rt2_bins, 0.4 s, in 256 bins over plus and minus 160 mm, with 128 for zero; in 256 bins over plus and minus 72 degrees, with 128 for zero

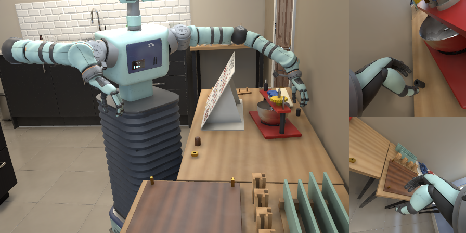R 451 -367 253, 0 0 -100, 98 20 0, 46, tips 12 10 105, 20 68 106, 5 69 105. L 553 520 64, 0 0 -100, -95 30 0, 38, tips 13 -14 105, 20 -65 105, 5 -65 105. Base. Camera 1360 -799 605, -75 56 -36, 62 78 -7

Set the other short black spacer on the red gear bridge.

0 128 128 128 128 128 128 108 128 128 128 128 128 128 128 128 128 128 127 117 128 128 128 168 128 123 128 128 132 128 128 132 128 128 128 128
